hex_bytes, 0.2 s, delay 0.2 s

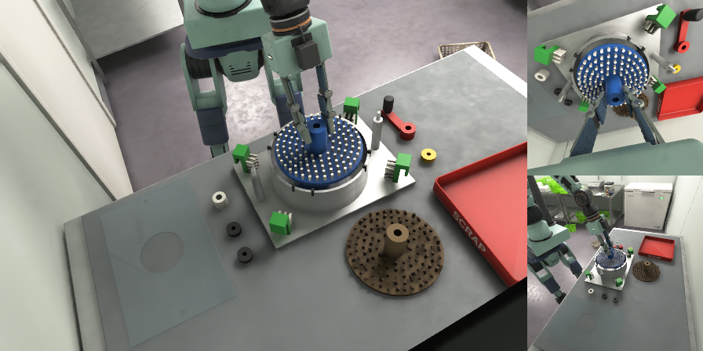R 14 565 525, 14 94 -31, 92 -1 40, 35. Base. Camera 1578, -12 80 59, 99 14 0

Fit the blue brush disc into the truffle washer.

870801919800800800D10800800800
